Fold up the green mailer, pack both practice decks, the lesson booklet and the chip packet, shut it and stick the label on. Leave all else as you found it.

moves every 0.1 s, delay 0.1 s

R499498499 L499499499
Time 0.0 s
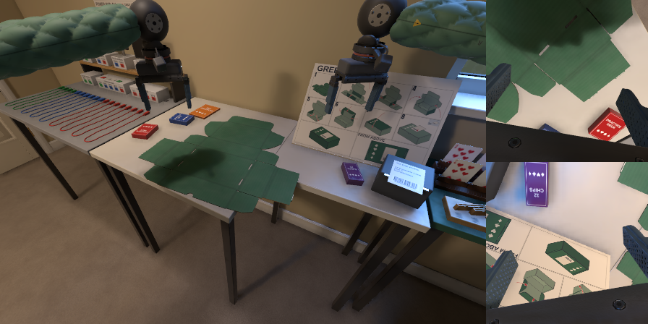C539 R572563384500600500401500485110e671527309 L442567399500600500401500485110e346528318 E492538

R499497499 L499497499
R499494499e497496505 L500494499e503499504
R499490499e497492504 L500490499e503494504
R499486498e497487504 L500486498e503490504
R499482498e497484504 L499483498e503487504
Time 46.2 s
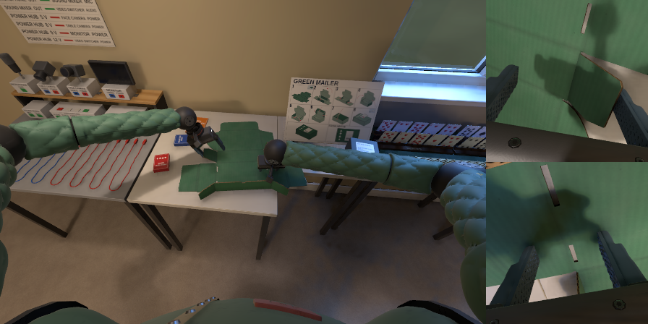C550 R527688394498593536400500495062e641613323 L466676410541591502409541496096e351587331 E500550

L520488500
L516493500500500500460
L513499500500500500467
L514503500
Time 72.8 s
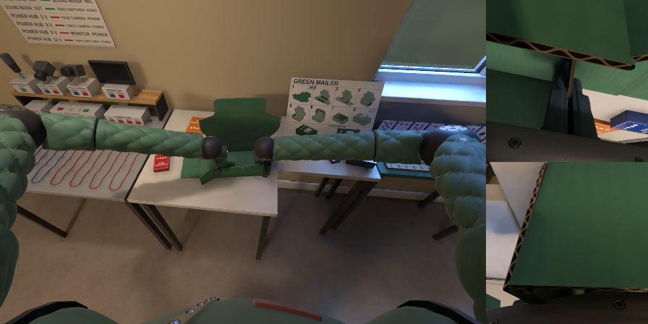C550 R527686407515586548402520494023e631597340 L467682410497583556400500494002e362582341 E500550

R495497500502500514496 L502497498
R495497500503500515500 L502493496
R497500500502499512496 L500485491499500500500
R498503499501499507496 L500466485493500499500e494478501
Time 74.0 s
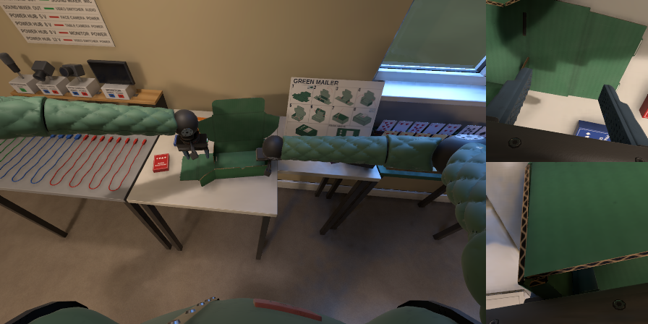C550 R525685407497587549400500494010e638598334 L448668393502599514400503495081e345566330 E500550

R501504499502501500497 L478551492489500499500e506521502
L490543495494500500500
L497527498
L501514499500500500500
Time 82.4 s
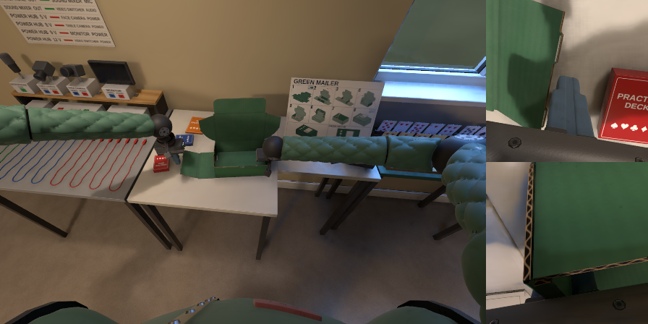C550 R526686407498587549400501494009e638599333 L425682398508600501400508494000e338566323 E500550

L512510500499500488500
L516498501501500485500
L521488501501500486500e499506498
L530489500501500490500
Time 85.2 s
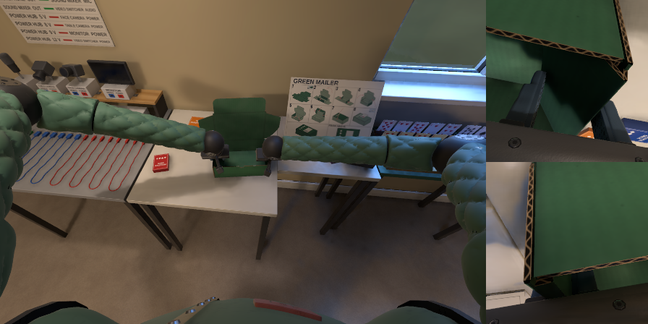C550 R525685407497587549400500494009e637598333 L469680403497588547400499494034e366568346 E500550

L491506499501500513485e521498513
L490507499499500515500e526498515
L493508499499499513500
L495509499
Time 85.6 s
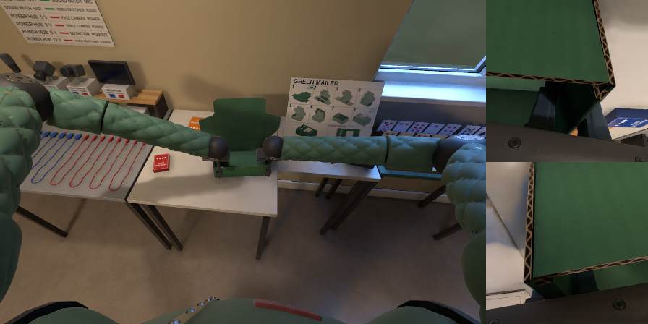C550 R525686407497587549400500494009e637599334 L466682404482585549402482494019e372568350 E500550

L496509499
L496510499
L496511499
L496512499
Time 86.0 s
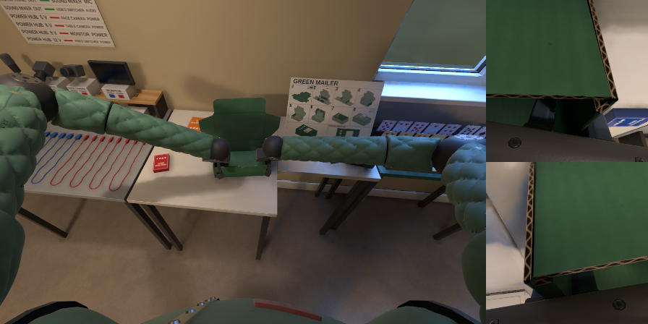C550 R525686407497587549400500494009e637599334 L466683404481585549402481494020e373569351 E500550

L495513499
L494515499
L494516500500500503510
L494517500
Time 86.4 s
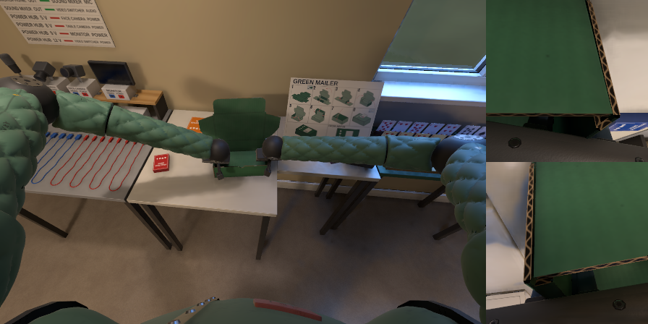C550 R525686408497587549400500494009e637599335 L465685404482586548402482495021e372570351 E500550

L494517500
L495516501
Le508509503
L495515502504500502491
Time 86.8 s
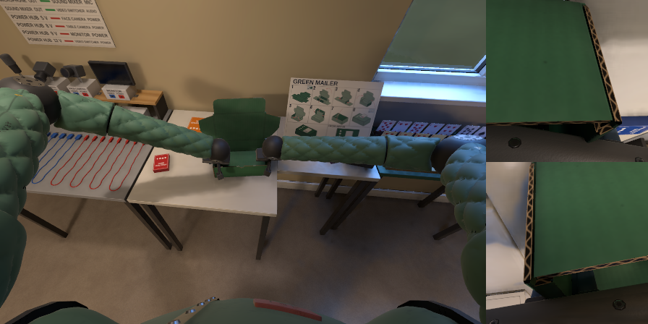C550 R525686408497587549400500494009e637599335 L465686404480587545402480495030e373570351 E500550

hold
hold
hold
L493514502505499502500
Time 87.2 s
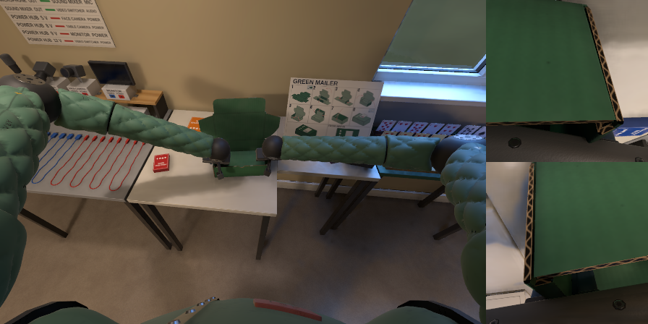C550 R525686408497587549400500494009e637599335 L465686404481587545402481496023e374569352 E500550

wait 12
L496507502505500502505
L498499503
L499494503
L499490502505500502493
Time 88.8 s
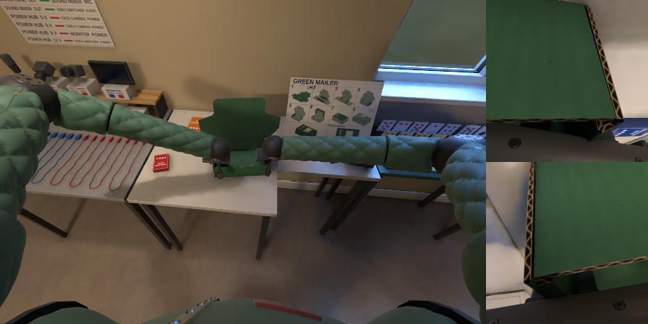C550 R525685407497587549400500494009e637599334 L466686403481587545402481495024e373569351 E500550

L499492500504500502500
hold
L499497500
hold
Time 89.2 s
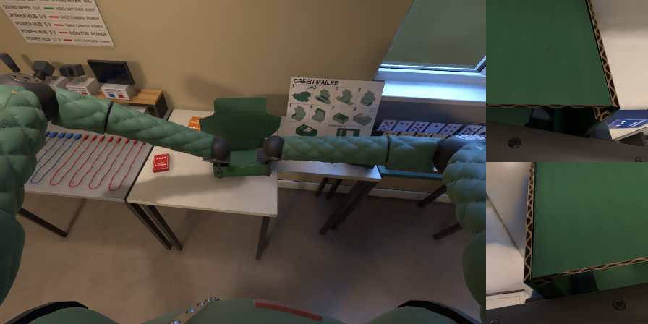C551 R525685407497587549400500494009e638598333 L466683403481586548402480495019e373569350 E500550

L499500500
L498502500
L498504500e508503504
L497505500501499502500
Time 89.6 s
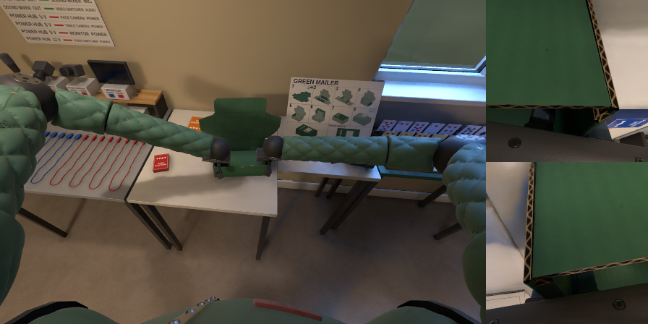C550 R525685407497587549400500494009e638598333 L466684403481586548402481495019e373569350 E500550

L497506499
L496509499
L495512499
L494515499500499503510
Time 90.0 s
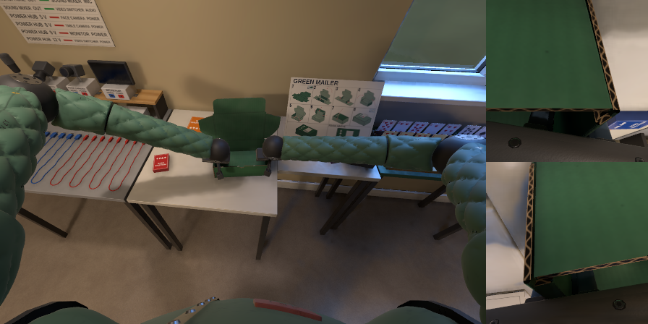C550 R525685407497587549400500494009e637599334 L465685404481585549402481495020e373569350 E500550

L494516499
L494517499
L494517499
L494517500
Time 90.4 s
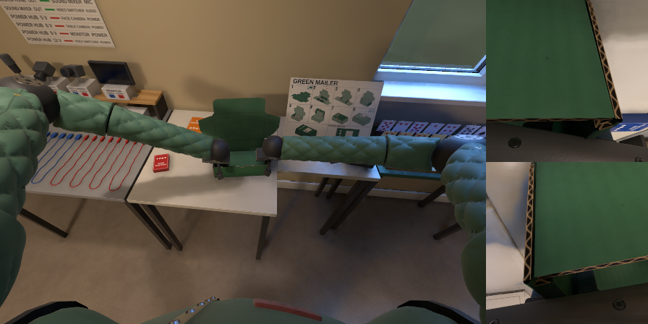C550 R525686408497587549400500494009e637599335 L465686404481586548402481494021e373570351 E500550

hold
L494516500
L495514500503500502491
hold
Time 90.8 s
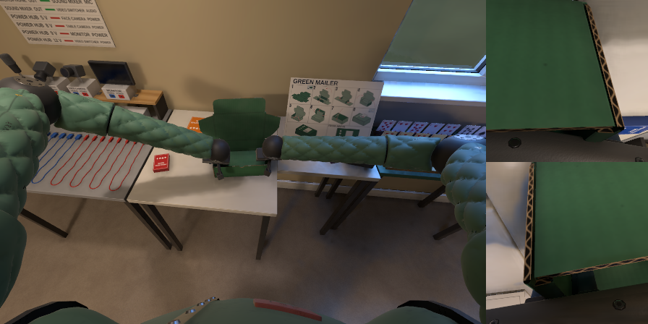C550 R525685408497587549400500494009e637599335 L465686404480586547402480495030e373570351 E500550

hold
hold
hold
hold
hold
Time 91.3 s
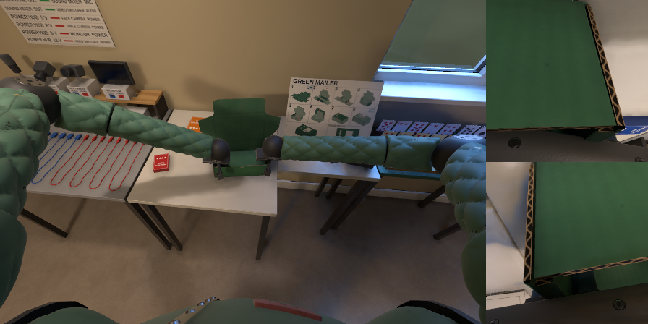C550 R525685408497587549400500494009e637599335 L465686404481587546402481495023e373570351 E500550

hold
hold
R499498499502500500527 L494508501503500502513e506506502
R499489498 L495499500e504500502
R500466494e506484502 L497475496e498487501
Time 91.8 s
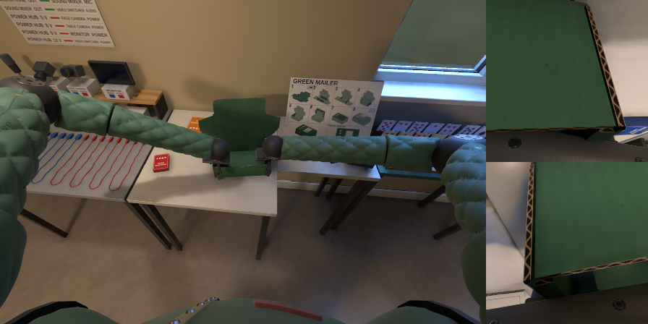C550 R525685407497587549400500494009e637598334 L464686403479586546402479495034e373569351 E500550

R500442490e512473502 L502451491e492475499
R504430486500500500500e515468500 L504432487503500500500e489465497
R511434485498499500530e517468497 L501433485501500500540e488466494
R529449491496498500500e525469488 L484445486498501499540e474468485
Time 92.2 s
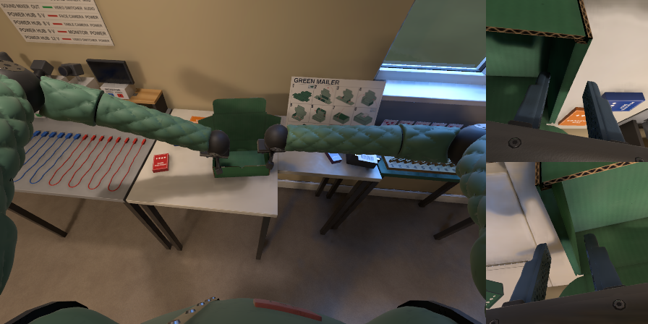C551 R526666402498587549400501494036e643589332 L465669399479585548402479494036e370559348 E500550

R548466497493497499500e533472478 L465459489494502497540e460473473
R561485502491496498500e536478471 L448481499492503496534e452484465
R564497504491495499500e533483469 L441498512492503496500e457494466
R568503506491496499500e530486469 L443506529491503496500e469498474
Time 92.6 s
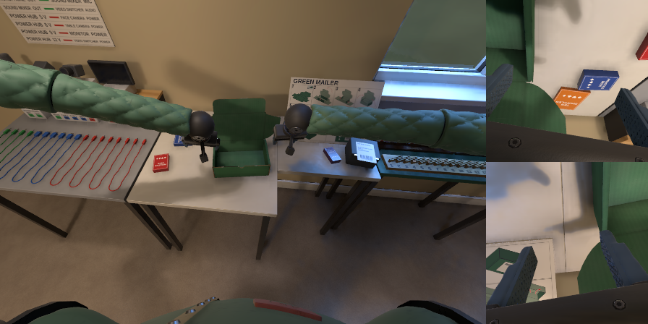C550 R543651402497591542401501490066e656577325 L453652397483589543402482498110e354548339 E500550

R568503506491496499500e526488471 L452502543492503496500e484498487
R567504505491496499500e521490475 L463501552492503496500e498500500
R567504505491496499500e517491477 L471500556492502496500e511503508
R566503505492496498500e514493481 L483499561493502496500e521506521
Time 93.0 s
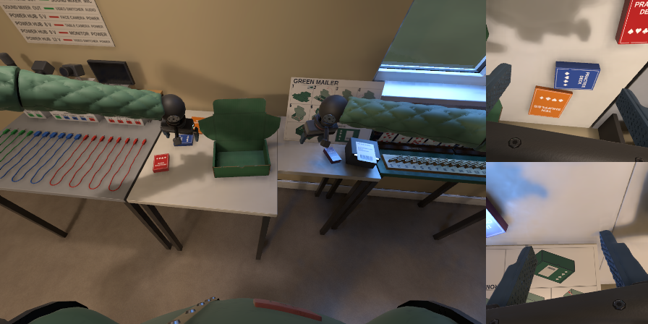C550 R575653405496596528402501483066e671569307 L431654416491595531401489505110e345546331 E500550

R566506506492496498500e510496485 L492499564493503496500e533511529
R559518509492496498500e504502493 L503501564493503497500e544516534
R550531512492496499500e495509506 L511504564493503497500e551522539
R528547514e487518517 L514516558493503497500e557532538
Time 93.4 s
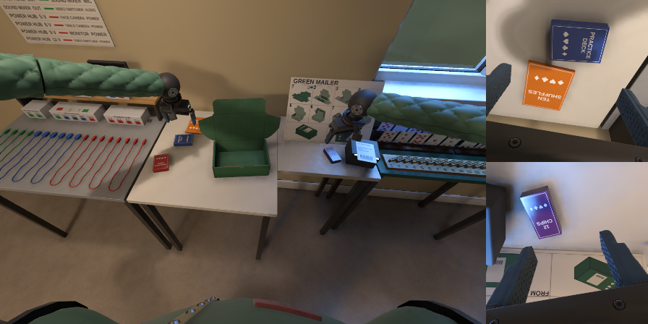C550 R598657408496598518403501477066e675568301 L428654440497598522401495509110e354548339 E500550

R510553515 L512530551494502497500e558539534
R500537509500500499500 L508547536497501498500e553547528
L504553521e543546518
L501538507e530535512
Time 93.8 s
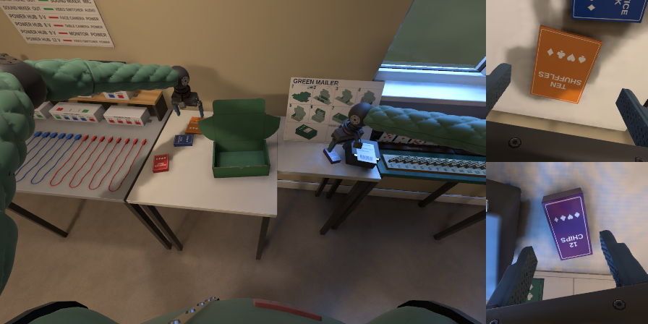C551 R605676413496599513403499475066e670574305 L433666460502599513401500512110e373561350 E500550

L501512500
R499498498
hold
hold
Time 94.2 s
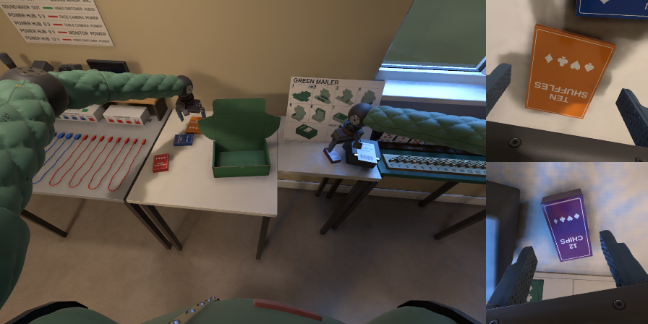C551 R605675413497599513403500475066e671574305 L434675463502599514401500513110e378567353 E500550

hold
R499500500 L498500499
L497500499
hold
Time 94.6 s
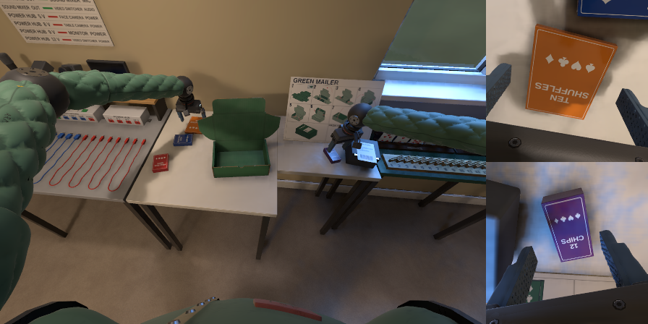C551 R605676413497599513403500475066e671574305 L433676463501599514401500512110e378567352 E500550

L499499498
hold
hold
R497510500 L501509510500501500500
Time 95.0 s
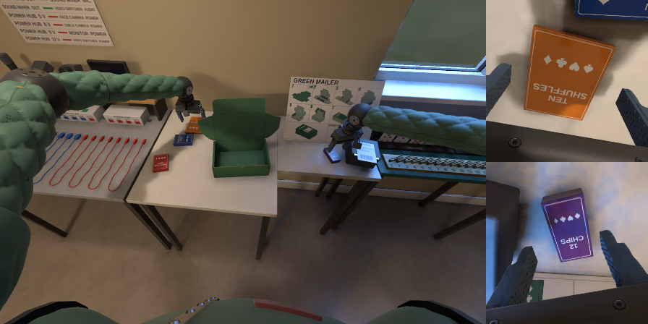C551 R605676413497599513403500475066e671574305 L433676463501599514401500513110e378567353 E500550

R495521501 L502519520500501499500
R495525502 L503526518
R497520503 L500523509
R499512500 L499515501
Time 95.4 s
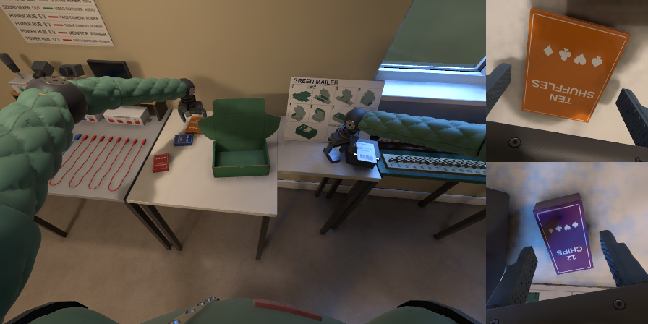C551 R604684414496599513403500475066e668578308 L434685469502599513401501513110e387576355 E500550

R499506498501500500496 L499507498501500500460
R499501498 L499502497501500500460
R499500499500500500496 L499500498500500500460
R499499500500500500496 L499499500500500500460
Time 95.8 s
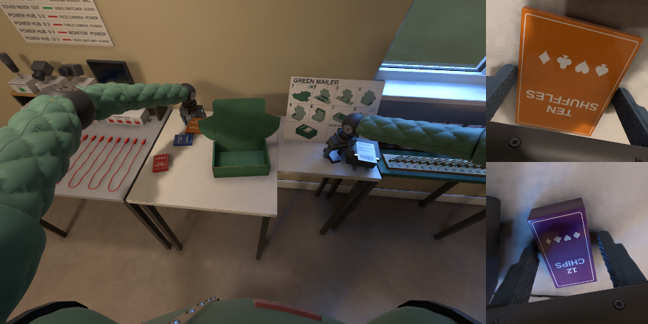C551 R604688414496599514403500475062e668579308 L434688469502599514401501513095e387578355 E500550

L500499500500500500490
R500499499500500499496 L499499499500500500490
R499498499 L499499498500500500490
R499497499500500500496
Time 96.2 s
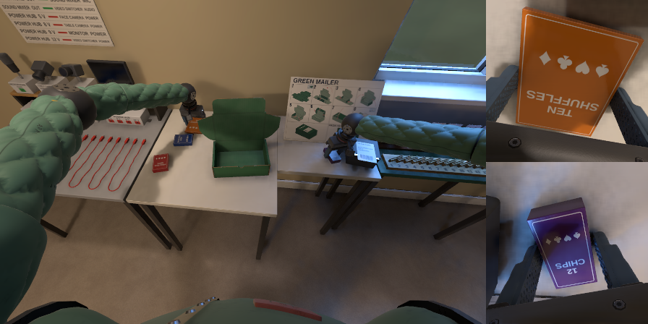C551 R604688414497599514403500475054e667580308 L434688470502599514401501513095e388578355 E500550

hold
R499498499500500500496
hold
R499499499500500500496
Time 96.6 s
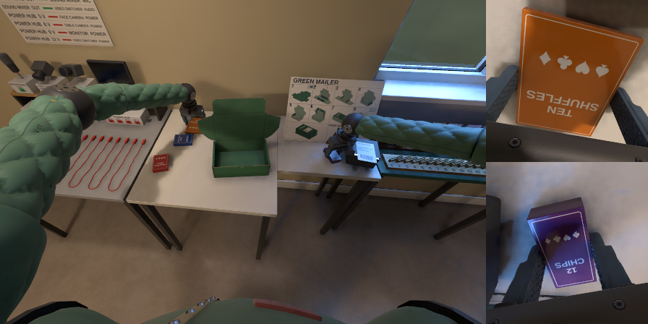C551 R604688414497599513403500475046e667580308 L434688470503599514401501513095e388578355 E500550

hold
R500498498500500500496
hold
R499498499500500500496 L499499499
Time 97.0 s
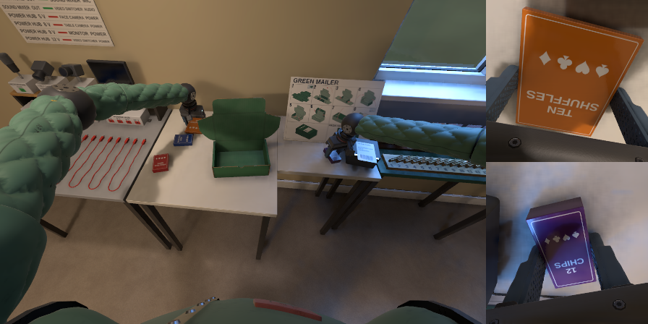C551 R604688414497599513403500475045e667580308 L434688470503599514401501513095e388578355 E500550

hold
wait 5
R500497498
hold
R499497498
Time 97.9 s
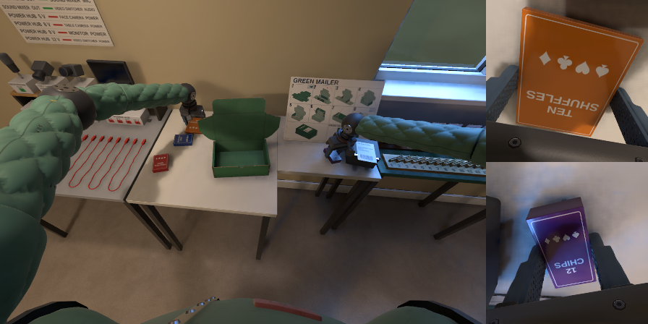C551 R604688414496599513403500475045e667580308 L434688470502599514401501513095e388578355 E500550

hold
R499497499
L499498499e516505504
L499490499
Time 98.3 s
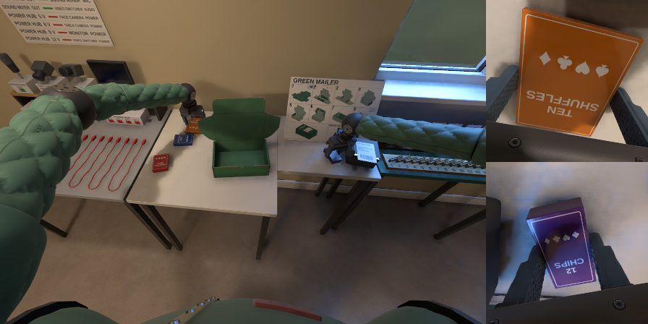C551 R604687414496599513403500475045e668580308 L434688470503599514401501513095e388578355 E500550

L500479499
L499460499
L499443498e495475502
L497435494e491469501
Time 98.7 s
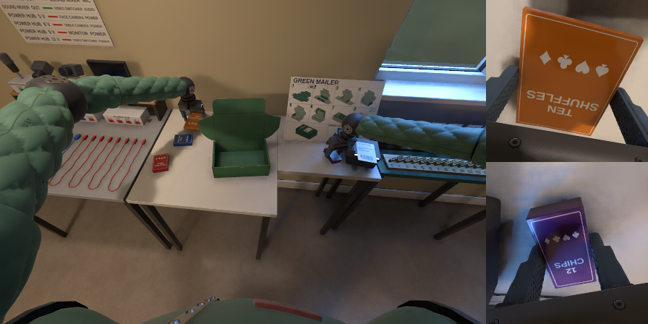C551 R604687414496599513403500475045e668579307 L434674469502599514401500513094e383568354 E500550

L495437487500499500500e485469496
L489451471500498500500e473475489
L483469455499497500500e463481480
L478485444499497500500e458487475
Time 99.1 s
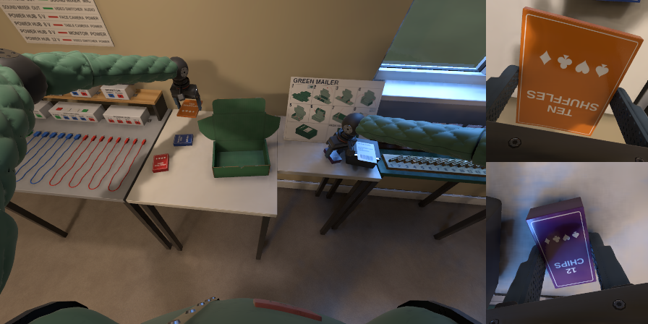C551 R604687414496599513403500475045e667579308 L431655462501599514401500512094e373556351 E500550

L477494440499497500500e459490473
Re494508507 L479502438499497500500e463496473
L480501439499496499500e465496472
L486501436499496499500e467496471
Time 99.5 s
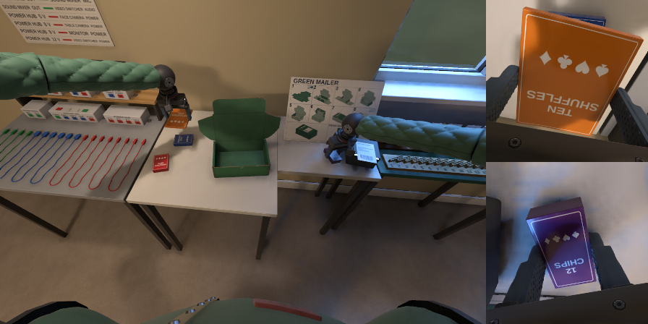C551 R604687414496599513403500475045e668580308 L423653437501599514400500507094e353549338 E500550

Re494501508 L495501436499497500500e473499475
L509500437500497500500e483501483
Re493499508 L520498441500497500500e492499490
L531501444499497500500e500504500
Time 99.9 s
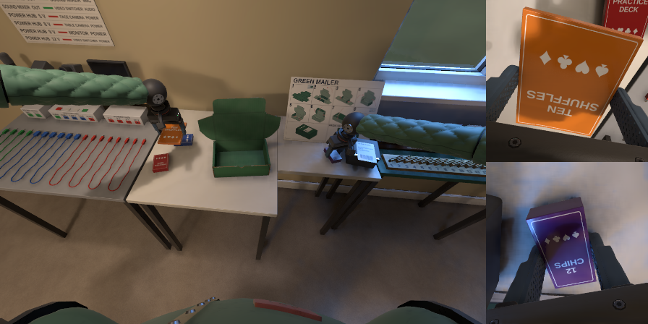C551 R605687414496599513403500475045e668579309 L425653409500599515400500501094e338546324 E500550

L539498451499497500500e507503508
L549499462499496500500e520503521
L555495478500496500500e531501531
L561494493500497500500e542503539
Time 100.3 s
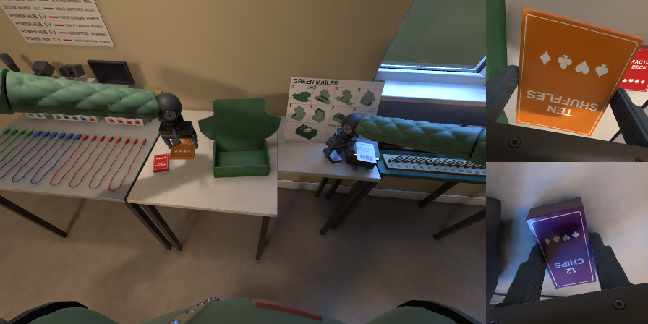C550 R604688415496599513403500475045e668579309 L444653394499599514400500496094e344546330 E500550

L562494504500497499500e548504541
L562493510e551503540
L561493512e554505538
L559501511500500500500e556511536
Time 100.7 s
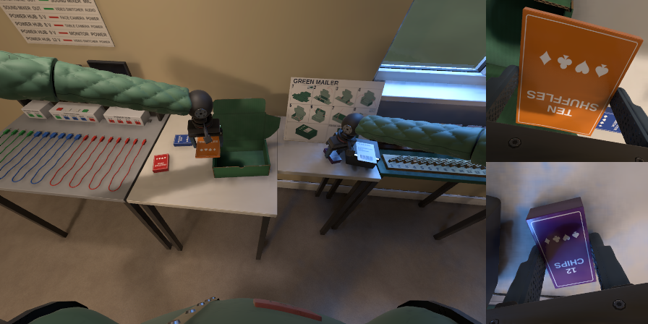C551 R604687414496599513403500475045e668579309 L470651397499599514400500493094e363546345 E500550

L554512511e554517532
Re494499507 L538531508e544526524
L522549506e533536516
L506562503e522543509
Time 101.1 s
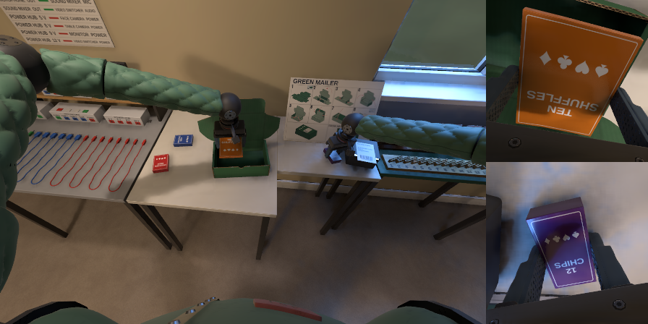C551 R604688414496599513403500475045e667579309 L486660401499599513400499493094e376551353 E500550

L500560503e519539506
L497549501e516533504
L498532500
L498519498
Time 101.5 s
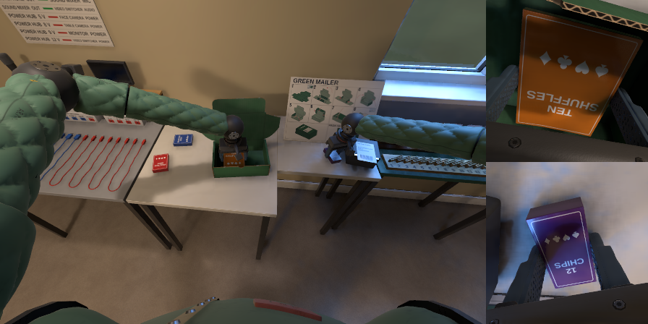C551 R604688414496599513403500475045e667579308 L488684402499599513400500493094e384567356 E500550

L498513498
L499506499
L499501499
hold
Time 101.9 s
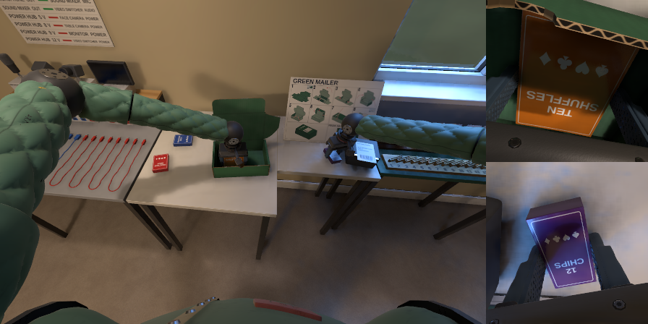C551 R604688414496599513403500475045e667579309 L487688403499599514400500493095e385569356 E500550

hold
R499488499 L499500499500500500514
R499476499 L499499499
R499457499 L498498499
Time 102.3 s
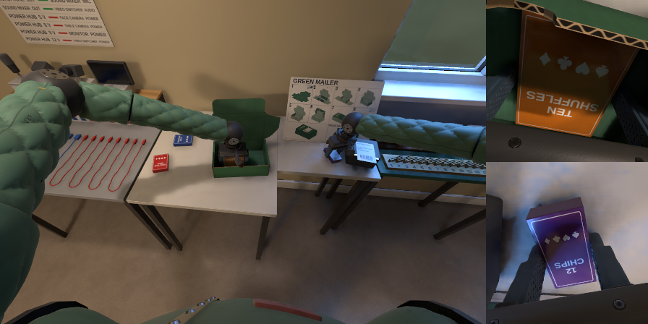C551 R604685414496599513403500475045e667578309 L487688402499599514400500493109e385569356 E500550

R498444498 L499491498
R494438498500501500500 L499469495e498485501
R485440497500502500500 L499445492e493472500
R469452495500503499500 L498432491e489465498
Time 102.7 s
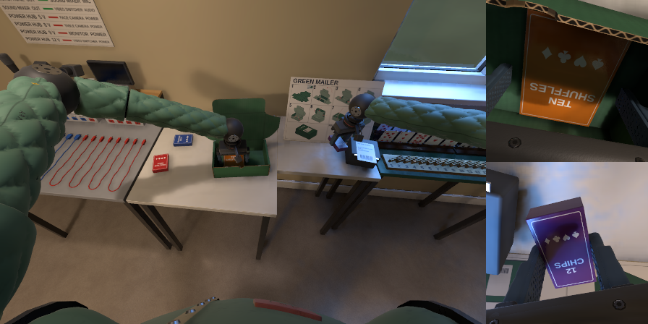C551 R602663414496599514403500476045e671571305 L487680401499599514400500493109e383566355 E500550

R453468494500503500500e491498515 L494435489500502500489e486466495
R441483493500504500500e479502530 L477445490500513500500e472468488
R438492493499504500500e475504534 L458459490499525500500e458474478
R437495493500504500500e472505536 L442479491499531500500e449486471
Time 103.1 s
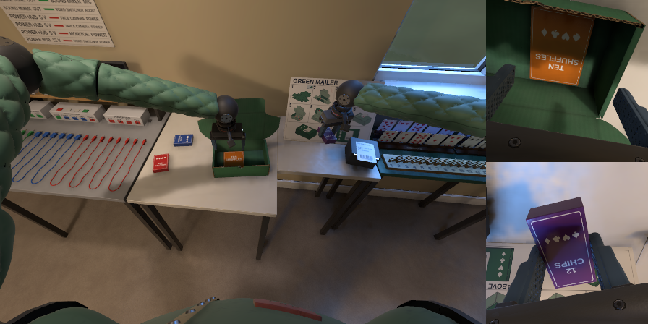C551 R579652411498599514402500482045e665568314 L479654397502599514401500511098e368548349 E500550

R437495491500504500500e470507535 L434494492499532500500e449495466
R438495491500503500500e469508534 L433503497500531500500e454500466
R438496491500503500500e465509535 L434504505500532500500e461502467
R439497491500504500500e463509535 L438504518500532500500e471504474
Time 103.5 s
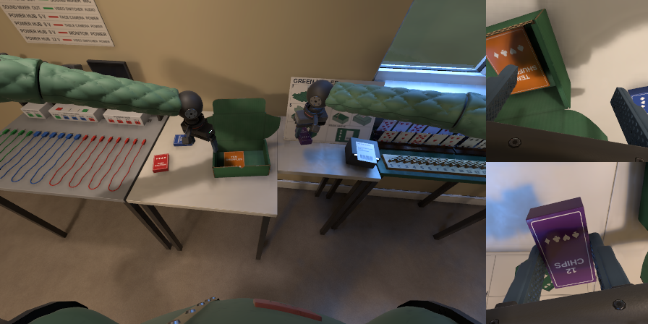C551 R558650409499599514401500486045e659569323 L456653396507599512413501549098e352545337 E500550

R438496492500504500500e461508535 L443502532500532501500
R439496492500503500500e457510535 L451502543500532501500
R439498492500503501500e456510533 L456501550500532500500
R441506492e454513531 L458500552500532500500
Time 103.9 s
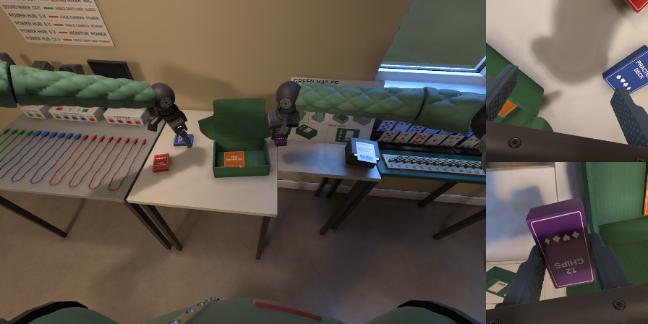C551 R529650405500599514400501492045e640572340 L431655413513599506449501586098e343547328 E500550

R447517493e455517527 L460502551501532500500
R462535495500500500500 L464512549501530501500
R481549499 L472527542501526501500
R495558500e481534502 L488544527501516501500
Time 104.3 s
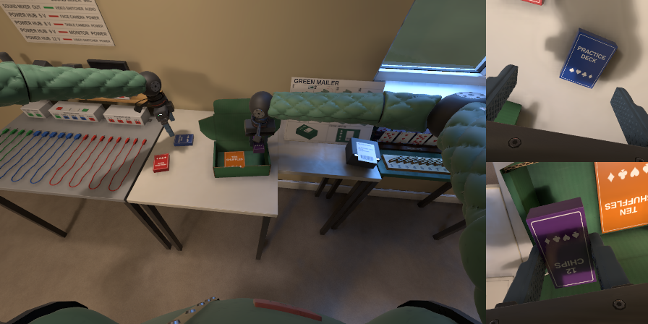C551 R513664403500599513400501493045e627581347 L416661434514599500489501599098e349554333 E500550

R501557501e484531500 L500553513
R503546501e486525500 L505538503
R502530499 L503513499
R501517499
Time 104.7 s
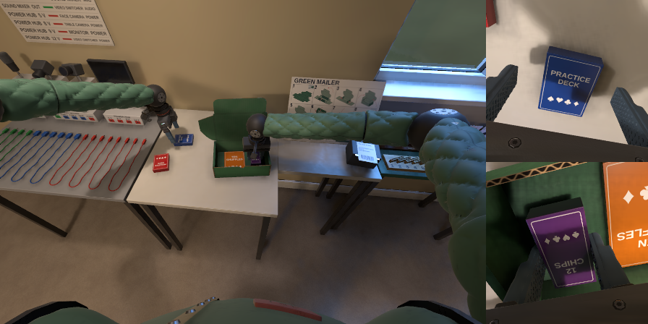C551 R512682404500599513400500493045e623589345 L416676437514599500494501600098e353563336 E500550

R501511498
R502506499
L502499500500500500500
hold
